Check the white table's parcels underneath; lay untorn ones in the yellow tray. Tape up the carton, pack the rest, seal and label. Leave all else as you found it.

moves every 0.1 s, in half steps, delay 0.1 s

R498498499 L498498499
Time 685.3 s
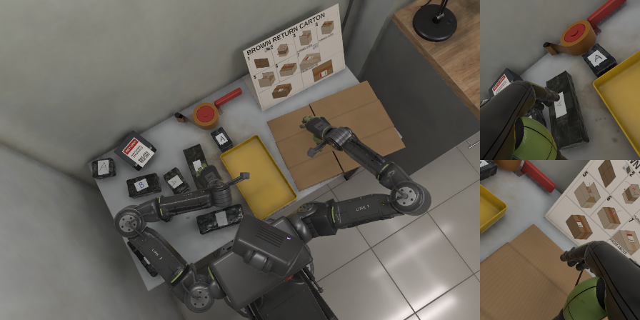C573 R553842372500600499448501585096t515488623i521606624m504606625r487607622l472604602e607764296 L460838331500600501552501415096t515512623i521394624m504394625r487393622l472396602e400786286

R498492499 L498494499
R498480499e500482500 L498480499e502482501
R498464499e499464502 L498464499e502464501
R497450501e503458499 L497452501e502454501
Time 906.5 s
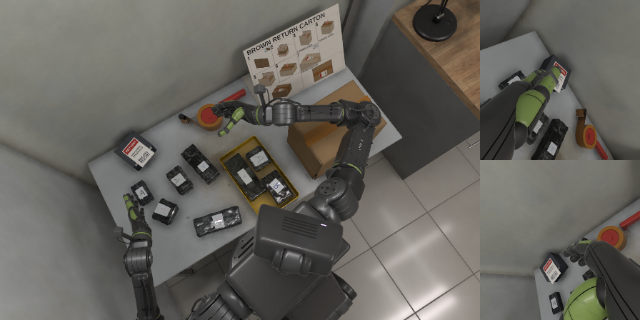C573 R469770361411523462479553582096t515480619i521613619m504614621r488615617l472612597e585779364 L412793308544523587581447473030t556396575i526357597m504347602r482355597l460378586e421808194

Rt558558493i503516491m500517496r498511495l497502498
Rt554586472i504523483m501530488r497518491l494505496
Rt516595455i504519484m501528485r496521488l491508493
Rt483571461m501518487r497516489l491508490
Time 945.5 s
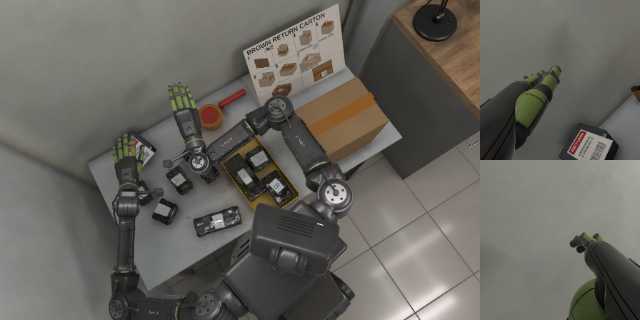C573 R436783381475553581484415551096t515464606i521630607m504630608r488631605l469625583e519767365 L392812342490588546518547414030t556396574i526356597m504347602r482355597l460377585e401792224

R510518506490500497500t501507507i500489509m500489509r500488509l502491510
R515542514478500494500t500512510i500488510m500488510r500487510l502490511
R521572524466500491500i500488510m500488510r500487510l502490510
R527594532456500488500t500509506i500495504m500495504r500495504e541530510
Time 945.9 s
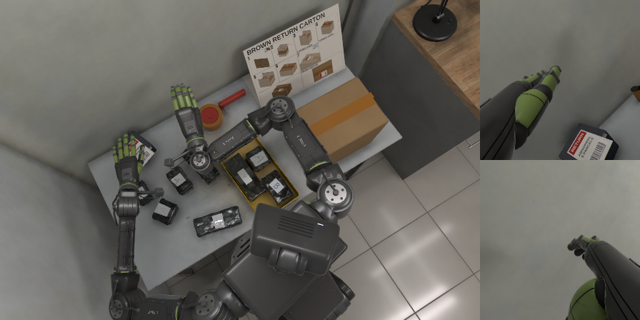C573 R437788382477560577482420557096t515469612i521622614m504622615r488622612l471618591e521770366 L392812342490588546518547414030t556396574i526356597m504347602r482355597l460377585e401792224

R531606537448500486500t500504503i500498501m500499500r500497502e543528509
R533608538446502485500t500505502i500493503m500496501l500499501e542524508
R534610536448502486500t500497497i500498501m500498501
R531610537448500486500t500498499
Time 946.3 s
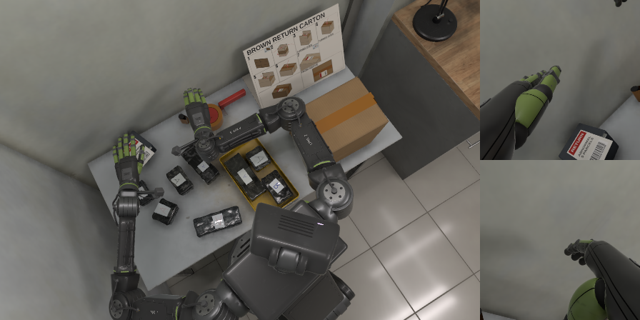C573 R444812389486586549476449582096t515478618i521616618m504617619r488616616l472613596e530776368 L392812343490588546518547414030t556396574i526356597m504347602r482355597l460377585e401792224

R529608538448500486500t500502501i500501500
R528604535450500487500t500513505i500493503m500497501e514518496
R525582529461500491500t500500499i500501500m500500501e506512497
R518554517474500494500t500498499i500502499m500501500e498510496
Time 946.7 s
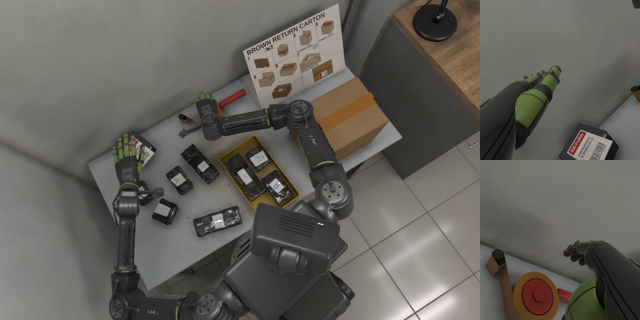C573 R450837396497599512473487595096t515481619i521613620m504615620r488616616l472613596e536781368 L392812343490588546518547414030t556396574i526356597m504347602r482355597l460377585e401792224

R509524508
Rt502498499
R503498499500500500500t500499500
hold
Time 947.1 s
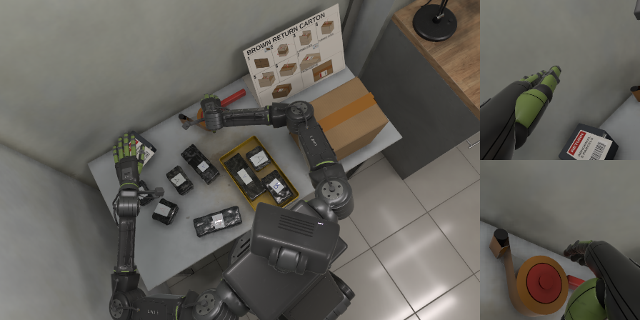C573 R453845398500600500473500596096t515479618i521615619m504616620r488616616l472613596e536783367 L392812343490588546518547413030t556396574i526356597m504347602r482355597l460377585e401792224

R501498498t499500500
hold
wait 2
R499496497
hold
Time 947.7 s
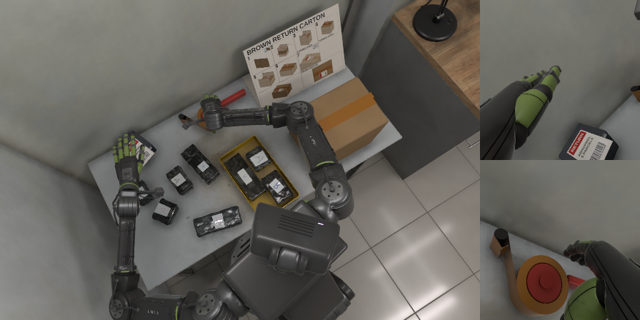C573 R453845398500600500473500596096t515479618i521615619m504616620r488616616l472613596e536783367 L392812343490588546518547413030t556396574i526356597m504347602r482355597l460377585e401792224

R501498498
hold
hold
R496514507
R489534514
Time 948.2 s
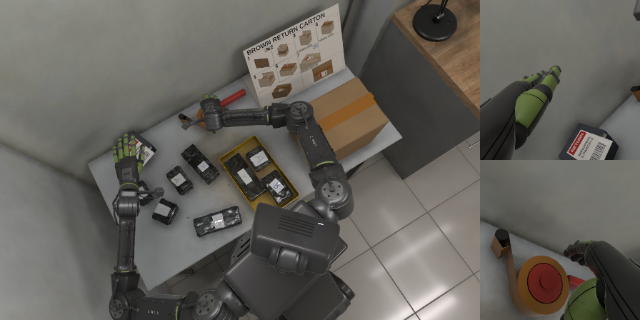C573 R452845398500600500473500596096t515479618i521615619m504616620r488616616l472613596e536783367 L392812343490588546518547414030t556396574i526356597m504347602r482355597l460377585e401792224

R485546517
R485548517
R492546509502498501500
R499544502
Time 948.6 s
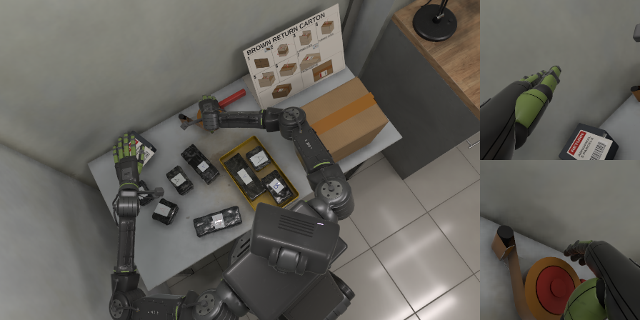C573 R449856402500600500472500596096t515479618i521615619m504616620r488616616l472613596e531787364 L392812343490588546518547413030t556396574i526356597m504347602r482355597l460377585e401792224

R501536498
R502530497500500500500m500499500
R501516498
Rm500498501
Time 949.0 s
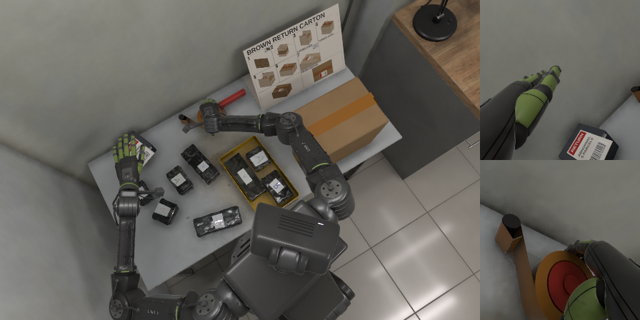C573 R449863402500600500472500596096t515479618i521616618m504616620r488616616l472613596e528791361 L392812343490588546518547414030t556396574i526356597m504347602r482355597l460377585e401792224

Ri500498501
Rm500499500
Rt500504503r500495503l500495503
Ri500499501
Ri500499500l500496503
Rt500506503m500501500r500496503l500495504
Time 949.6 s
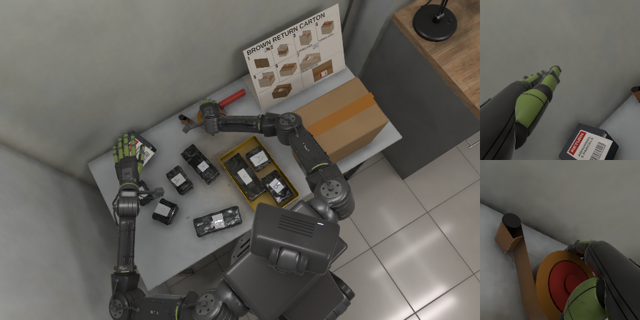C573 R449864402500600500472500596096t515481620i521616618m504615620r488612618l472608599e528791361 L392812343490588546518547414030t556396574i526356597m504347602r482355597l460377585e401792224

Rm500501500r500501500
Rt500507503i500501500l500495503
Rt500506502r500500499l500497502
Rl500501500
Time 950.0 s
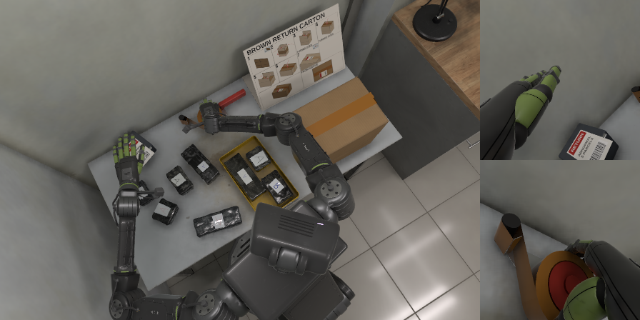C573 R449864402500600500472500596096t515487623i521616618m504616620r488613619l472603603e528791361 L392812343490588546518547414030t556396574i526356597m504347602r482355597l460377585e401792224

Rt500506502i500496502m500498501r500498501l500505497
Rt500520504i500488504m500494502r500498501
Rt501535503i499482505m500490502r500495502
Rt501538502i499482505m500489502r500493502
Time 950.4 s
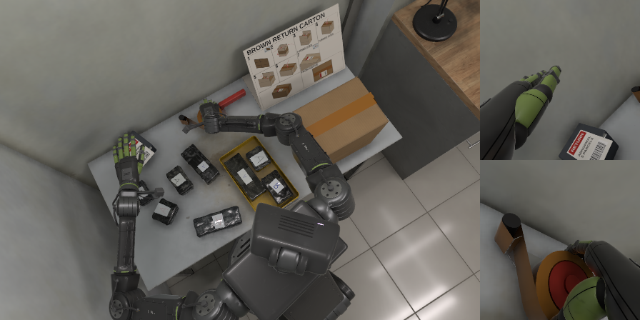C573 R449863402500600500472500596096t515493624i521614619m504614621r487612619l472607600e528791361 L392812342490588546518547414030t556396574i526356597m504347602r482355597l460377585e401792224

Rt501534502r500492502
R503496499t500530502i499484505m501488502r501492502
R503490499
R503484499r501493502
R501478498e499486506
R502470497t498532502i499485505m501489502
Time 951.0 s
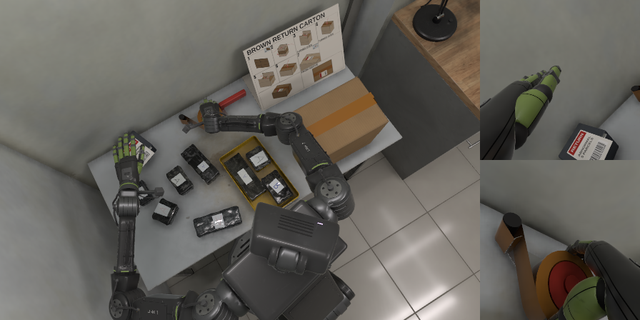C573 R449863402500600500472500596096t516497625i521612619m504614621r487611619l472608600e529791362 L392812343490588546518547413030t556396574i526356597m504347602r482355597l460377585e401792224

R503464495
R507450488
R510440483
R511440481t497531501i500484505
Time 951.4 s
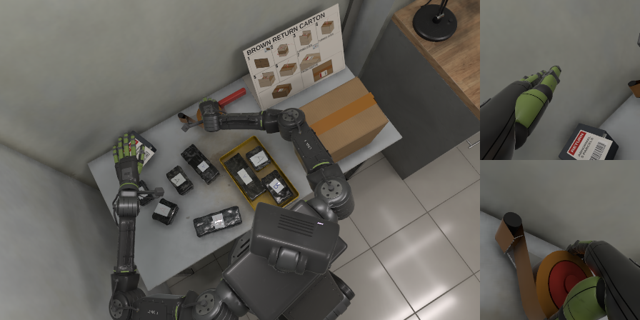C573 R450856400500600500472500596096t516496625i521613619m504614621r487611619l472608600e531787364 L392812343490588546518547413030t556396574i526356597m504347602r482355597l460377585e401791223

R510448483
R507468488 L501498498
hold
hold
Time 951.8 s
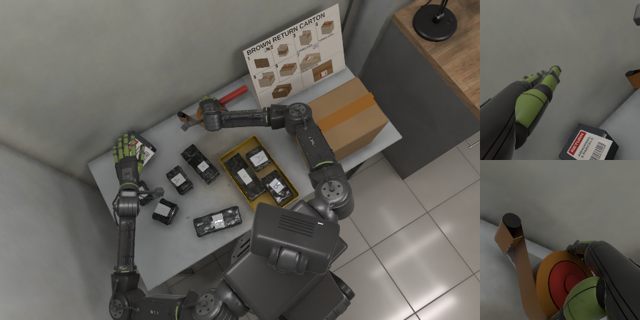C573 R452846397500600500472500596096t515498625i521612620m504614621r487611619l472608600e535784367 L392812343490588546518547414030t556396574i526356597m504347602r482355597l460377585e401791224

hold
R503476490503500499500
R506450482506498501500e510480511
R503420476517490503500e514468515
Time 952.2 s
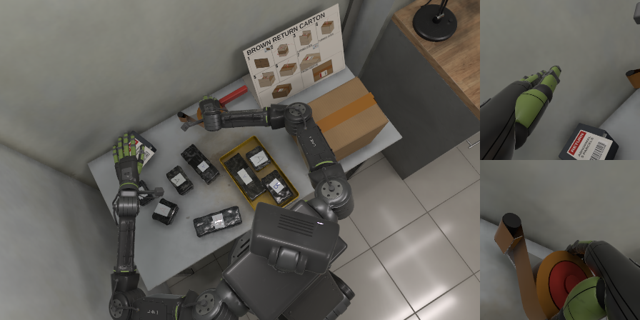C573 R452845397500600500472500596096t515498625i521612620m504614621r487611619l472608600e535784367 L392812343490588546518547413030t556396574i526356597m504347602r482355597l460377585e401791224

R498400471526484504500e514464515
R488384470535482507500e509464512
R481382470544482512500e499466509
R476386470549484515500e494470506
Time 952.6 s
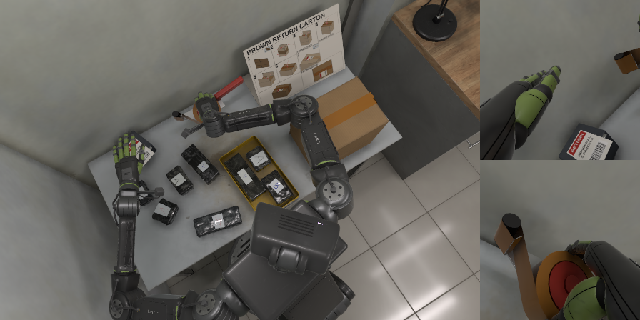C573 R450825392495598518463481591096t515498625i521612620m504614621r487611619l472608600e539776370 L392812343490588546518547413030t556396574i526356597m504347602r482355597l460377585e401792224

R476392470551488516500e485476503
R473398468551496521500i499485504m501488502r501492502e467482497
R471406467551504523500e454490491
R470420468550512525500e436494483
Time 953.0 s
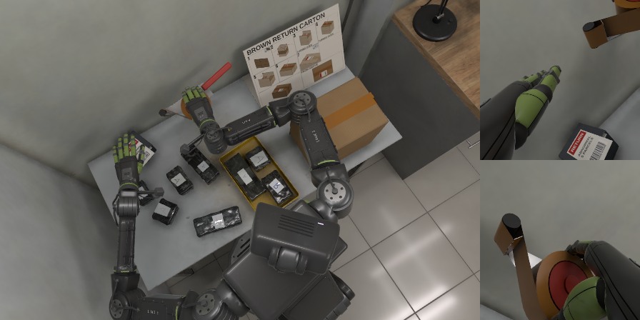C573 R444801387480583552461445573096t515497625i521611620m504613621r487611619l472608600e536771371 L392812343490588546518547413030t556396574i526356597m504347602r482355597l460377585e401792224

R472436469545518526500
R477452477534518520500
R486468485522514513500
R495482492510508506500
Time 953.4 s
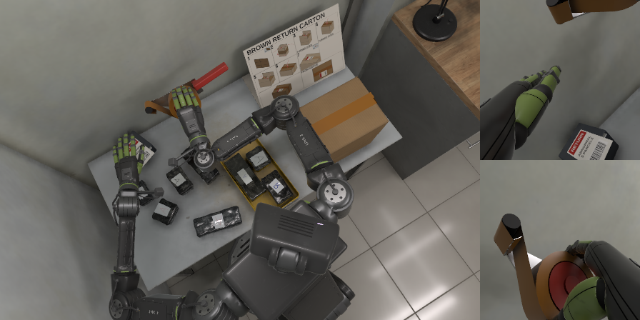C573 R437786382474557578480418554096t515496625i521611620m504613621r488610619l472608600e523771366 L392812343490588546518547413030t556396574i526356597m504347602r482355597l460377585e401792224

hold
hold
hold
Ri499488504m501489502
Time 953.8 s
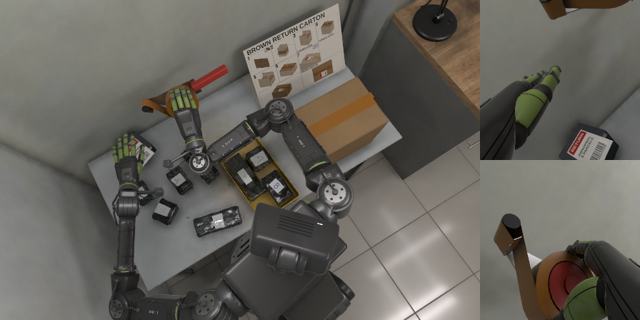C573 R436784381476553581485415551096t515496625i521611620m504613621r488610619l472608600e520771365 L392812343490588546518547414030t556396574i526356597m504347602r482355597l460377585e401792224

hold
R504496498502500501500 B498499499
B493494496
B486488491
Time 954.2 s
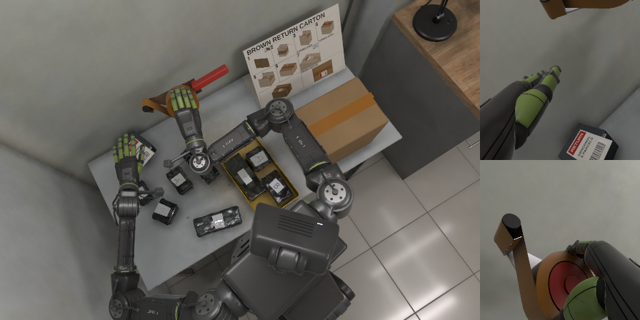C573 R437785381476553581485415551096t515496625i521611620m504613621r488610619l472608600e520771365 L393812343491588546518547413030t556396574i526356597m504347602r482355597l460377585e402792224

B479481486
B472475481
B465470478
B460466475
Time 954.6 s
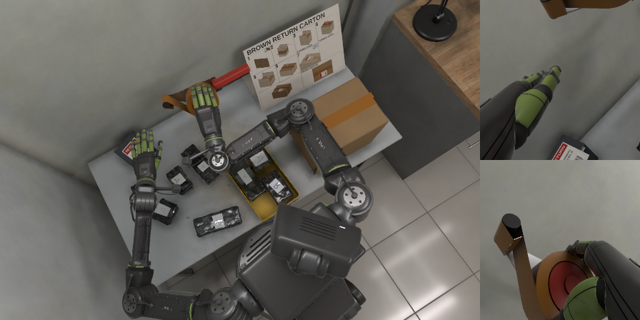C573 R457784384479553582487415551096t515497625i521611620m504613621r488610619l472608600e537771364 L411812347493588546514547413030t556396574i526356597m504347602r482355597l460377585e412792227

B456463472
R499496497 B452460469
B449458467
B448457467
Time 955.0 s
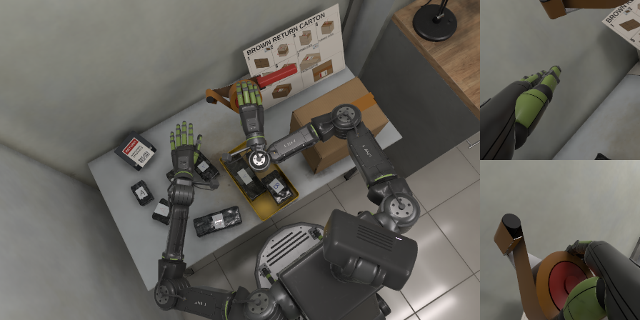C573 R494784384487553584492415552096t515497625i521611620m504613621r488610619l472608600e571771358 L446812352497588547506547412030t556396574i526356597m504347602r482355597l460377585e435792232

B448456467
B449457467
B451459469
B454462471
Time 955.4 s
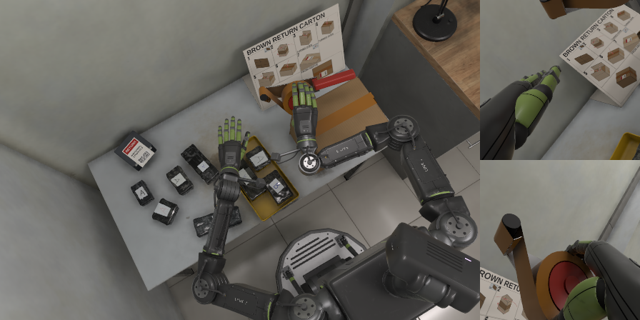C573 R538784381495553585498415553096t515497625i521611620m504613621r488610619l472608600e610771347 L486812354501588547497547412030t556396574i526356597m504347602r482355597l460377585e463792236

B459465473
B464469476
B469474480
B476479485
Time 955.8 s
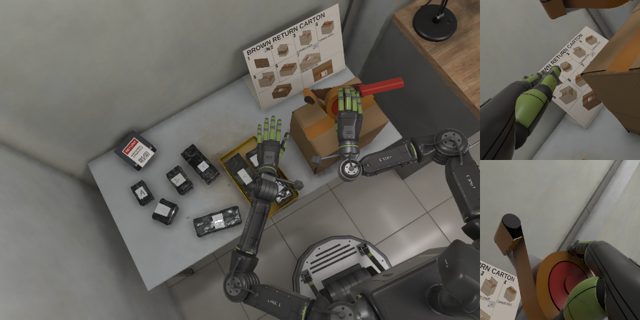C573 R571784376502553585502415553096t515497625i521611620m504613621r488610619l472608600e642771335 L517812353505588547490547412030t556396574i526356597m504347602r482355597l460377585e486792237

B483485489
Rt499531502i498488504r502492503 B490492494
hold
hold
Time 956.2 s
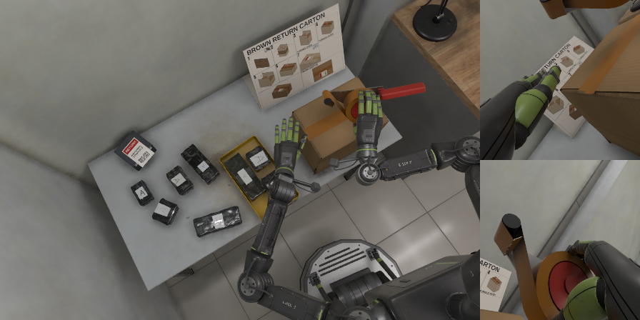C573 R583784373504553585503415553096t515496625i521611620m504613621r488610620l472608600e655771329 L529812352506588546487547413030t556396574i526356597m504347602r482355597l460377585e496792237

hold
hold
hold
hold
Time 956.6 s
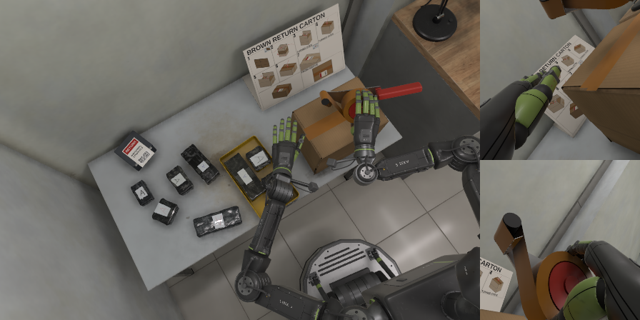C573 R582785373504553585503415553096t515496625i521611620m504613621r488610620l472608600e655771329 L527812352507588546488547413030t556396574i526356597m504347602r482355597l460377585e496792237

hold
hold
hold
hold
